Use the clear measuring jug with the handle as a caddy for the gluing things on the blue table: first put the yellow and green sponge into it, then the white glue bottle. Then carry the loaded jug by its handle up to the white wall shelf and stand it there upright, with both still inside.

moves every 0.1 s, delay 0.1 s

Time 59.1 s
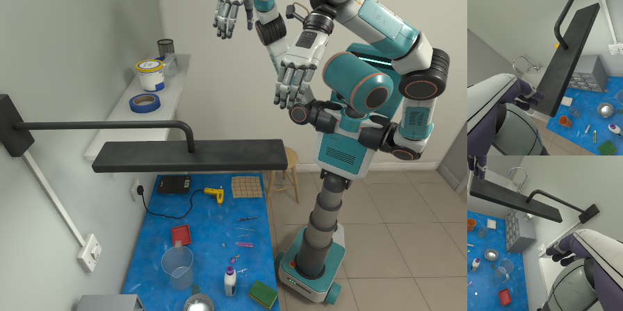C540 R504557462500600500440500420093t515490622i521603619m504605623r487605619l472601598e535574528 L533575398500600500560500580093t515510622i521397619m504395623r487394619l472398598e618572413

hold
Rm500499500
Ri498500500m500485501r500493502l500498501
Ri496500500m500461494r500464501l501481507
Ri495500500m501442477r501442485l504457503
Rm502448466r503438464l509439482
Rm502469470r504460461l509450468
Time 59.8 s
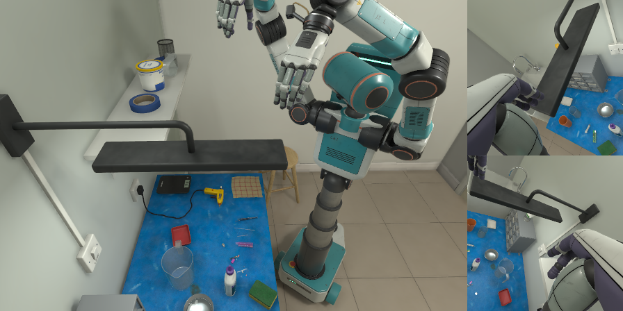C540 R504557462500600500440500420075t515490622i517603619m505557612r487560616l473572605e535574528 L533575399500600500560500580093t515510622i521397619m504395623r487394619l472398598e618572413

Ri499500500m501488483r503483471l507473470
Rm501496493r501497489l503492483
Rm500499497r500498494
R499503498499503497500t500504500i500497501r500499497l501499497
R498508496497508493500t500505500i500496501e490505500
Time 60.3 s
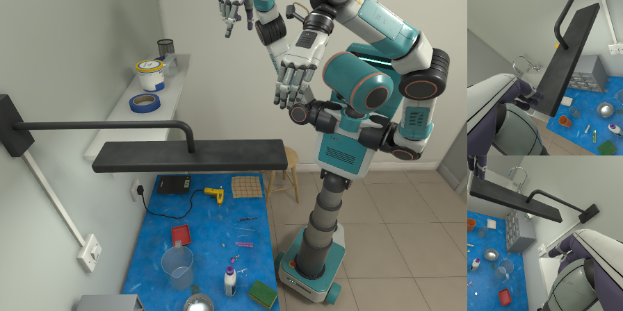C540 R504557462501600500440500420065t515490622i516603619m506536587r491532580l481532572e535574528 L533575399500600500560500580093t515510622i521397619m504395623r487394619l472398598e618572413

R495515492496514487500t500505500i500496501l501500499e485509501
R492523487494519480500t500504500
R490530483492524475500
R490534481491527472500 L501499500
R489536480492528471500
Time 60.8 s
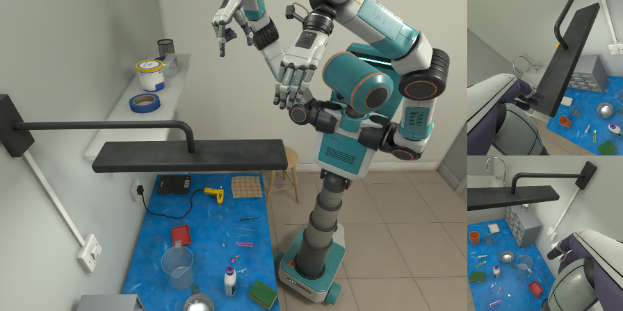C540 R501569454532593483419517444056t515497622i516599620m506536587r491532579l482532571e529578529 L533575398500600500560500580093t515510622i521397619m504395623r487394619l472398598e618572413

R489537480492527470500
R491538480492527469500
R492538480492526468500t500505500r500500499
R493537480493525467500t500513501i500492502m500498497r500499496l501500497
R495537480493524465500t500499500i500502500m501500500r500500499l501500500
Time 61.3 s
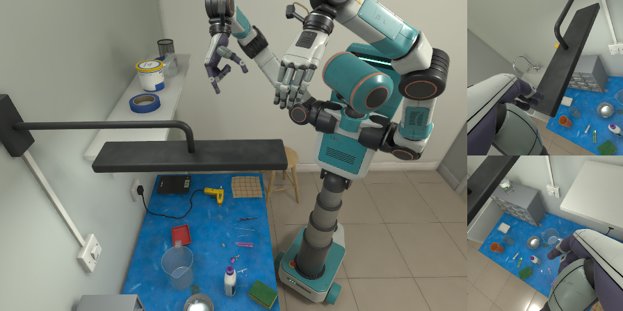C540 R497589442561559447423561480053t515499622i516599620m506536587r491532578l482532570e519588535 L533575399500600500560500580093t515510622i521397619m504395623r487394619l472398598e618572413

R496536480493522464500i500502500m500500501l500500501
R498535481493521463500t500496500i500502500
R499534481493520462500t500497499
R500532480492519461500
R500529480492518460500e486536510
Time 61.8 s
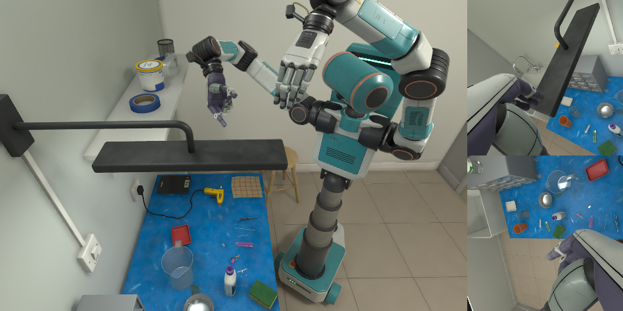C540 R495607429556505417477597491053t515499622i516597620m506536587r491532578l481532570e510604541 L533575399500600500560500580093t515510622i521397619m504395623r487394619l472398598e618572413

R501527481491516459500e487538509
R500525482491515458500e487544509
R499524483491515458500e487548505
R497524483491515458500e490545503
R495524483491514458500e492544501
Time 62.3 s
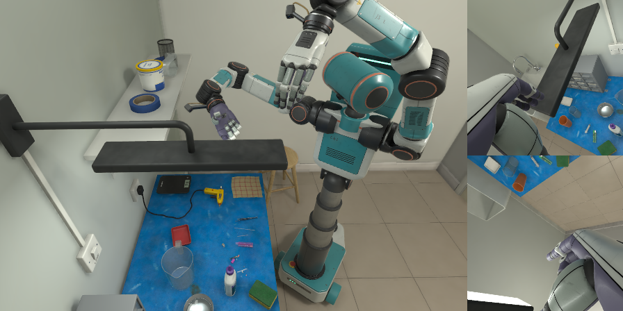C540 R494618419519463409541587473054t515498622i516597621m506536587r491532578l481532570e502627545 L533575399500600500560500580093t515510622i521397619m504395623r487394619l472398598e618572413

R494524485492513461500
R494524486493512464500
R494526485494512466500
R494534484497513465500
R494541483499514464500
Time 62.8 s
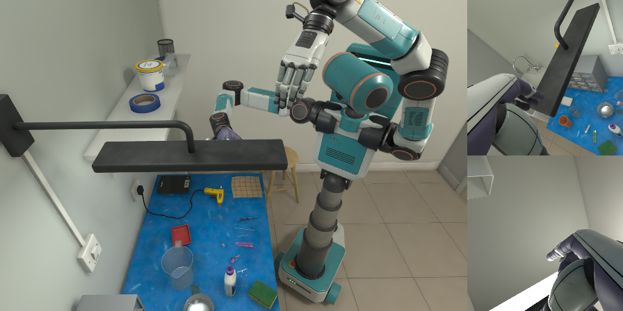C540 R488634410460458419579529446054t515498622i516597621m506536587r491532578l481532570e498648544 L533575399500600500560500580093t515510622i521397619m504395623r487394619l472398598e617572413

R496545483501514465500
R500548482503514467500
R505551481505513469500
R510553480507512471500
R514555479510512473500
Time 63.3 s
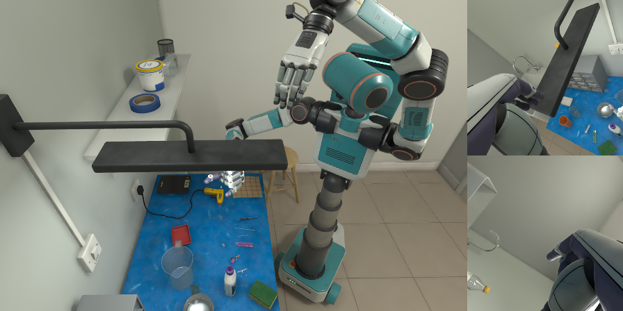C540 R486662401426499433566484427054t515498622i516597621m506536587r491532578l481532570e504690528 L533575398500600500560500580093t515510622i521397619m504395623r487394619l472398598e617572413

R518556479512512475500
R522556479513511477500
R525555479515511478500
R528554478516511480500
R531554478516511481500e535522453
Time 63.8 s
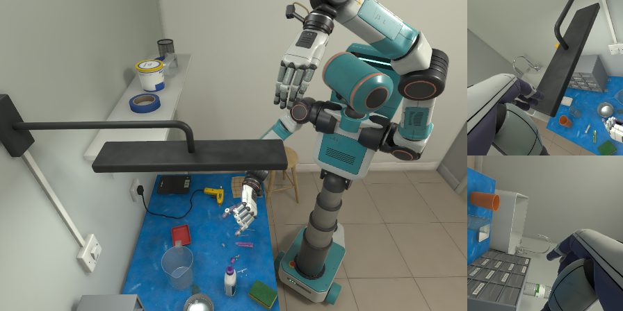C540 R498694389424548456539480410054t515498622i516597621m506536587r491532578l481532570e519714504 L533575399500600500560500580093t515510622i521397619m504395623r487394619l472398598e617572413

R534553477517513482500
R535551476517515484500
R536549475515518486500e525502454
R536548475514521487500e510491457
R534546475511525490500e505485455 L500500501
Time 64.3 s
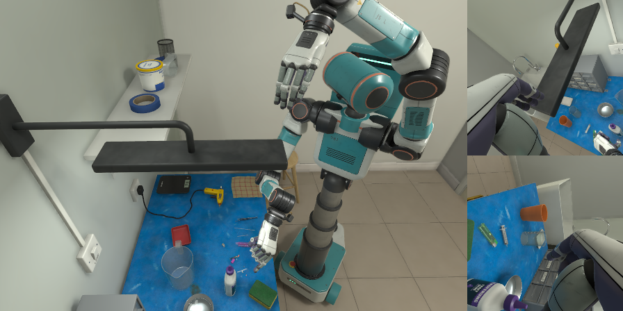C540 R517724377437578496507501400054t515498622i516597621m506536587r491532578l481532570e537722478 L533575398500600500560500580093t515510622i521397619m504395623r487394619l472398598e618572413

R530544475507528494500e516488455
R525542476502529499500e532493458
R522538479499528502500e532491464
R516531485496523504500e519488471
R509524490495518505500e509488478
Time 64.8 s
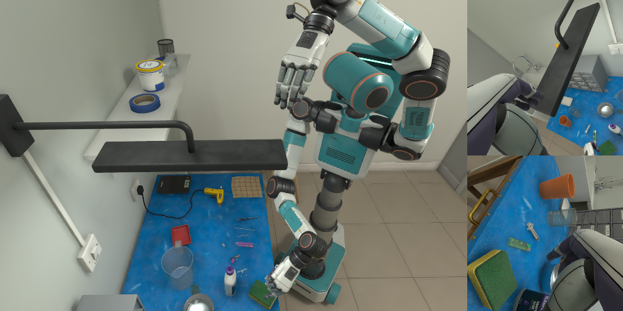C540 R532747366449580532457508410054t515498622i516597621m506536587r491532578l481532570e548716454 L534575398500600500560500580093t515510622i521397619m504395623r487394619l472398598e618572413

R504517494495512505500e505491486
R503510497496506503500e503495492
R502504499498503501500
hold
hold
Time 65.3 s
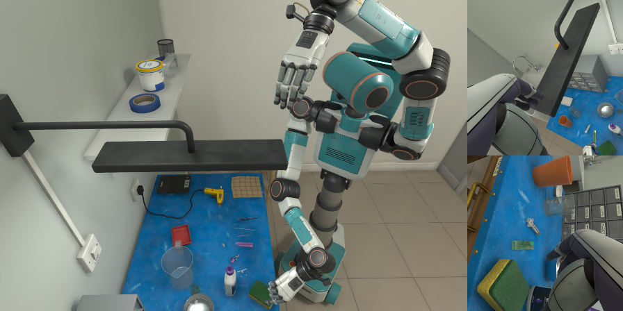C540 R534754364450579535442500418054t515498622i516597621m506536587r491532578l481532570e552711447 L533575399500600500560500580093t515510622i521397619m504395623r487394619l472398598e618572413

R499505500t500501500
R499512501e497499499
R500520501e493496497
R499526501t500502500i500498500e493494495
R499527501t500505500i499495501e496494495
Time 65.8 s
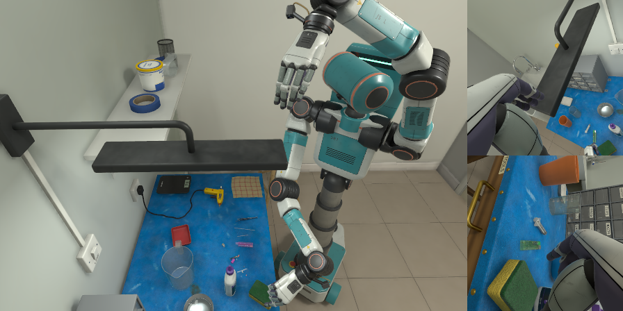C540 R534760364449579535442500418053t515499622i516597621m506536587r491532578l481532570e550711446 L533575398500600500560500580093t515510622i521397619m504395623r487394619l472398598e618572413

R500524501501499499500i500497501e499495495
R500519500i500501500e500495495
R500516500t500503500i500499500e500496495
R500511500499500500500t500505500i500495501e499496495
R501506500t500508500i500491501e499497497
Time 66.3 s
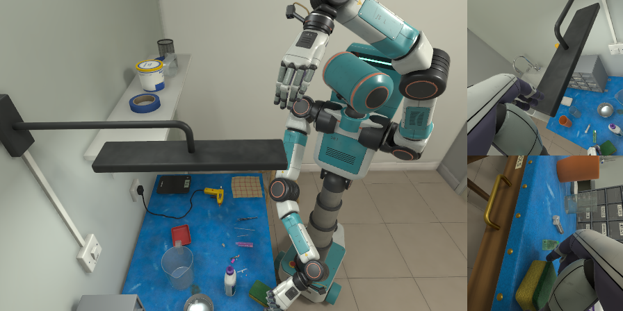C540 R533771364450579536443501418047t515504622i516594621m506536587r491532578l481532570e550708443 L533575398500600500560500580093t515510622i521397619m504395623r487394619l472398598e618572413

Rt500508500i500492501
Rt500502500i500492501
R500499500
hold
Rt500501500
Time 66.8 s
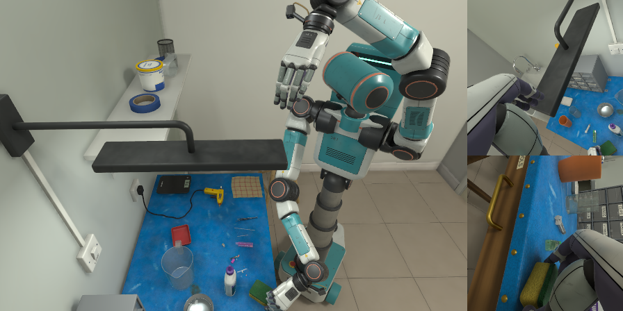C540 R533773364450579535443500418037t515508622i516584623m506536587r491532578l481532570e550707443 L533575398500600500560500580093t515510622i521397619m504395623r487394619l472398598e618572413

Rt500502500
Rt500503500
R500497500500501499500t500505500i499499500
R499493500498502498500t500503500i500496500m500500499e491497500
R498487500495504495500t500508499i500491500m500499497r500499497l501500498e483495503
R497484500493506491500t501512499i501486500m500498496r500499496l502499496e480497507
R496483500489508487500t501513499i501487500m500498496r500499496
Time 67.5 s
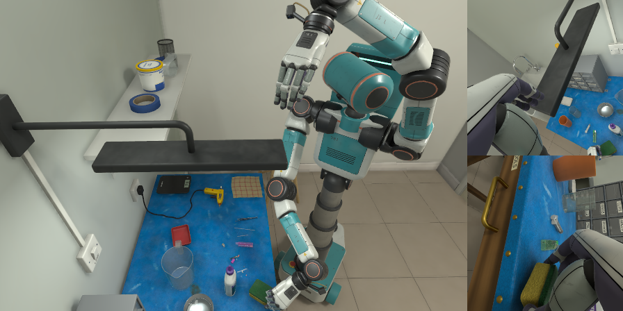C540 R533770364454582534440500420033t515511622i515581623m506536586r491531578l481532570e546706443 L533575398500600500560500580093t515510622i521397619m504395623r487394619l472398598e618572413

R494483501486510485500t500510499m501498496r500499496l502500496
R493483502485511484500t500509499m501498496r500499496l502500496
R493484502485511484500t500507499i500493499m500499496r500499496
R493485502484511485500i499494499m500499496r500499496l501500497
R493487504482511486500t500504500i499495500m500500498r500500496l500500499
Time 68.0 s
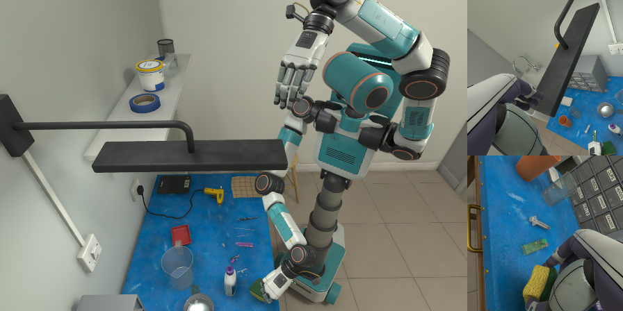C540 R531762363484597516426499432021t515518622i516574623m507533580r492530572l483531563e535708453 L533575399500600500560500580093t515510622i521397619m504395623r487394619l472398598e618572413

R493489506481511486500i500496500m500501500r500500499l500500502
R493490506481511487500t500503500i500497500m500501503r500500501l500500504
R493491506481511488500t500506500i500494500m500502504r500501503l500501505
R494493507481511489500m500501504
R495495508480511489500m500501503r500501502l500501503
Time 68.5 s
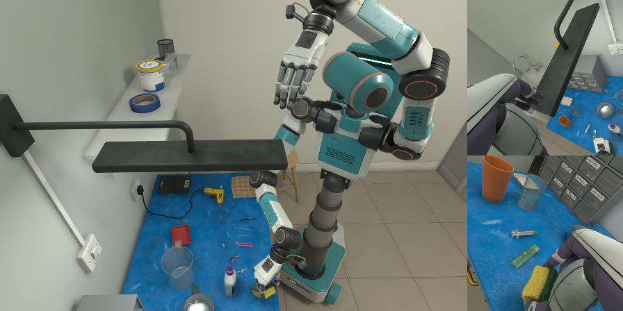C540 R528756365509598481414499450023t515516622i515575623m507534580r492530573l483531564e531715468 L533575399500600500560500580093t515510622i521397619m504395623r487394619l472398598e618572413

R496497508480511490500m500501503l500501503
R496500509479511492500r500500501
R497502510479511493500r500500501
R497503510479511493500l500500502
R498503508481510494500m499500501
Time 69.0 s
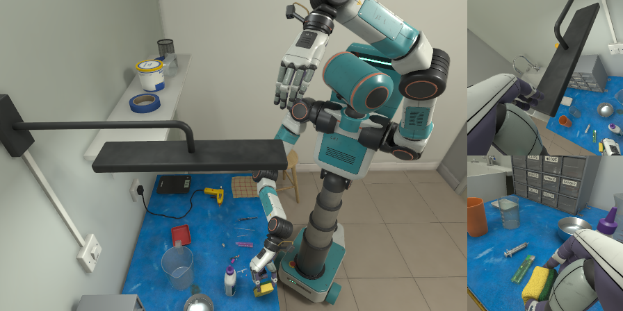C540 R526754368517580443405499470023t515517623i514573623m507535584r492531576l482532568e536723486 L533575398500600500560500580093t515510622i521397619m504395623r487394619l472398598e618572413

R499504506485508496500
R500505504490505498500
R500504502494503499500
R500502501497502499500t501505499i501496500
R500501501t500501500i500502500m500501501r500500501
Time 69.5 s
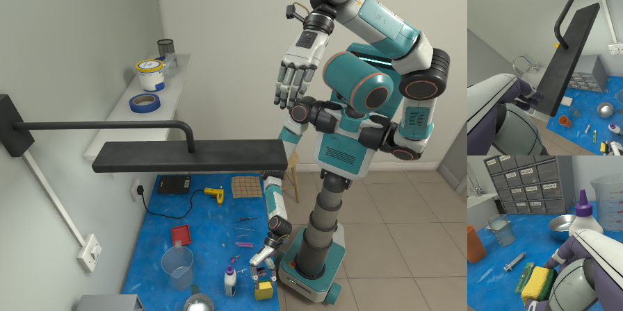C540 R525755370514562423402500482023t515517623i514573623m506535585r492531576l482532569e545728494 L533575399500600500560500580093t515510622i521397619m504395623r487394619l472398598e618572413

Rt500491500i500512499l500501502
Rt500485499i500519498m500501502
Rt501486499i501517498r499500501
Ri501511498
Rt500497499i500504499
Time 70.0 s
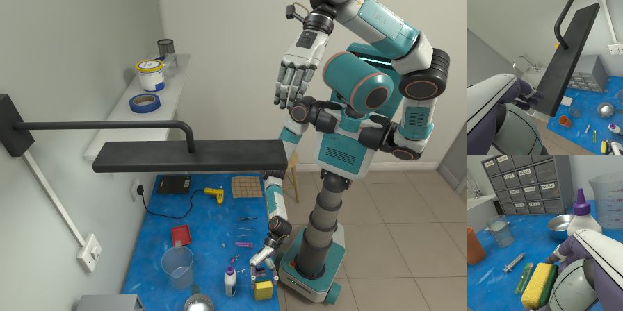C540 R525756370514562423401500483045t515504622i515590622m506536587r492531578l482532570e546728494 L533575399500600500560500580093t515510622i521397619m504395623r487394619l472398598e618572413

Ri499500500
Rt500501500i500499500
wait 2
R500496500
R501492500e494498500
R501488500501497502500
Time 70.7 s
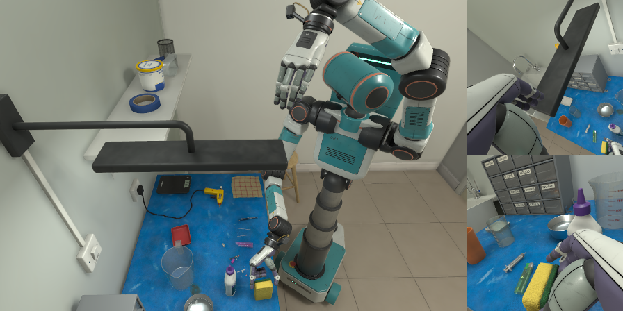C540 R525755370514562423402500483049t515501622i515594621m506536587r491531578l481532570e546728494 L533575398500600500560500580093t515510622i521397619m504395623r487394619l472398598e618572413

R500486500502494504500
R500487499504489506500
R501491499506484509500
R501492499507482510500
R501493499508480511500t500501500i500504499
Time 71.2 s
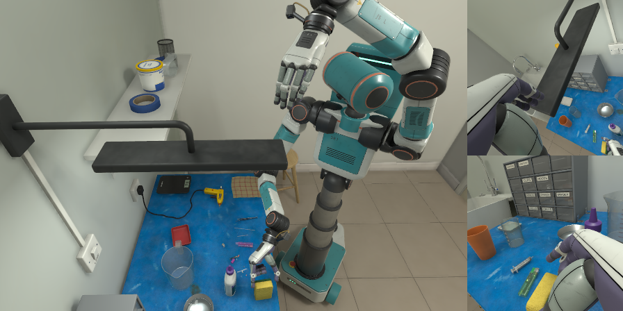C540 R525749370519568429406493467049t515501622i515594621m506536587r491531578l481532570e535724495 L533575399500600500560500580093t515510622i521397619m504395623r487394619l472398598e618572413

R501494498508480511500t500505500i500501500
R501495498508480511500t500508500i500497501
R501497498508480511500t500511500i500494501e465472492
R500498499508480511500t500509500i500491502
R500498499508479511500i500491501
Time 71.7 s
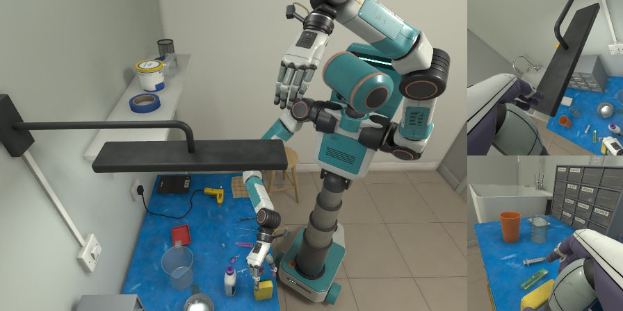C540 R526747370526582449428482433041t515508622i515592622m506536587r491531578l481532570e517711492 L533575399500600500560500580093t515510622i521397619m504395623r487394619l472398598e618572413

R500498499508479511500i500492501
R500498498508480511500t500497500i500494500
R501499498508480511500t500497500
R501499499508480512500t500499500
R501498499508480512500t500501500
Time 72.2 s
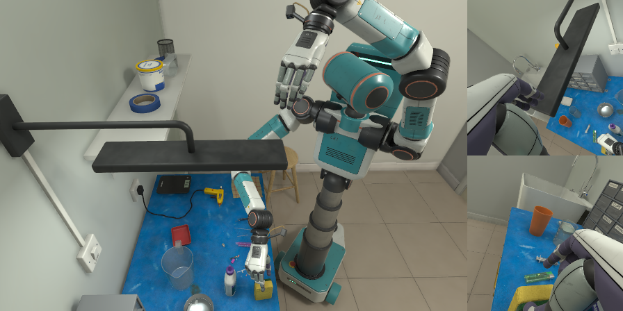C540 R526747370522594473463482409032t515512622i516581623m506536587r491531578l481532570e504696485 L533575398500600500560500580093t515510622i521397619m504395623r487394619l472398598e618572413

R501498498508480511500t500503500
R502498498508480511500
R502499499508480511500
R502499499507481510500
R502499499505486507500
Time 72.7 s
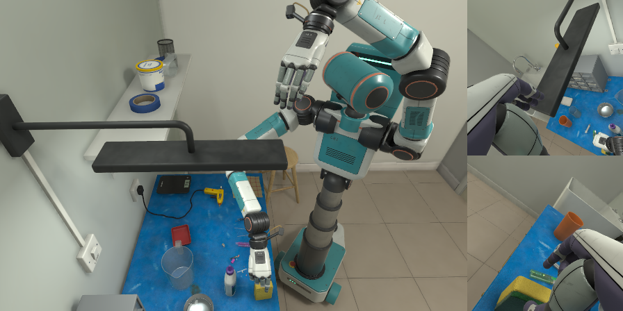C540 R526747370507600493502493400030t515514622i516581623m506536587r491531578l481532570e499683474 L533575398500600500560500580093t515510622i521397619m504395623r487394619l472398598e618572413

R501499500504491505500e499489490
hold
hold
R501500500500500500500
hold
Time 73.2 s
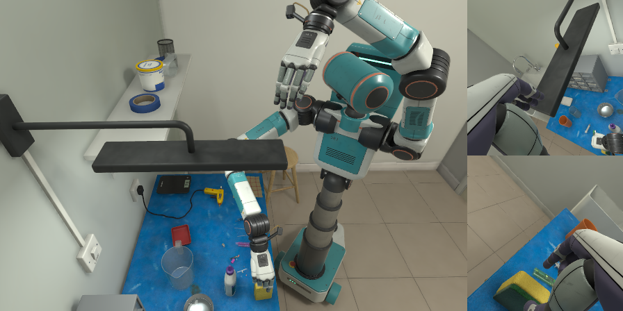C540 R526747370500600500518500402030t515514622i516581623m506536587r491531578l481532570e498679470 L533575399500600500560500580093t515510622i521397619m504395623r487394619l472398598e618572413

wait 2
R500502501t500502500i500498500
R500505502500501500500t500503499i500494500m500500499r500500499l501500500
R500509502500502500500t500499500i500497500m501500500
R500512502500502500500t499502500i499498500m501500500
R500513502500502500500t500499500i500498500m500500501
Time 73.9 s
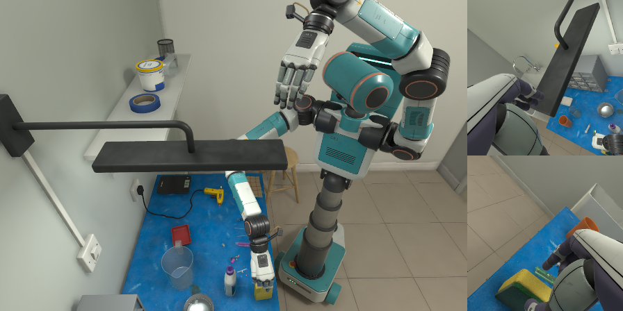C540 R526749370500600500516500401026t516516622i516577623m506536587r491531578l482532570e499680470 L533575398500600500560500580093t515510622i521397619m504395623r487394619l472398598e618572413

R500513501t500505499i500493500m500499498r500500498l501500499
R500510501t500501500i500497500m499500500r501500500l501500501
R500506501t500504500i500495500r501500500
R500502500t500506500r500500501l500500501
Rt500509500
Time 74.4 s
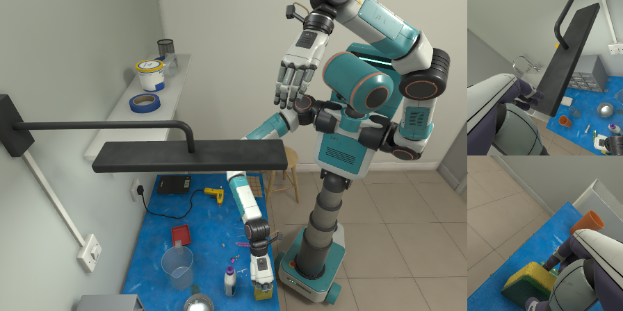C540 R526755371500600500515500401021t515518622i515573623m506536586r492531578l482532570e500683470 L533575398500600500560500580093t515510622i521397619m504395623r487394619l472398598e618572413

Rt500509500r499500500
Rt500503500i500499500
Rt500503500
Rt500503500
R500499500i500498500
R500495500
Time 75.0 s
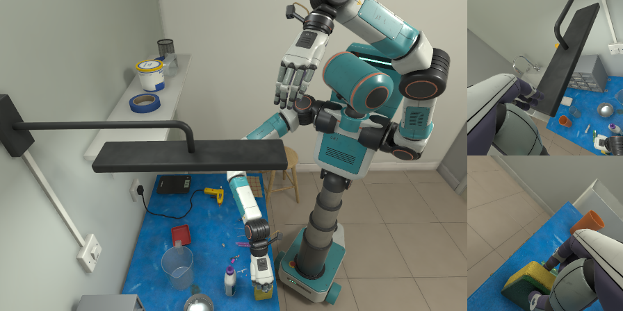C540 R526756371500600500515500401012t515527622i516571623m506536587r491531579l481532571e500683470 L533575399500600500560500580093t515510622i521397619m504395623r487394619l472398598e618572413

R499490500
R496481499500502500500i500496500
R493473497500505500500
R487465493500508500500t500501500i500498500
R482461490500511500500t500507498i500494499m500500499r500500498l501500499e493482497
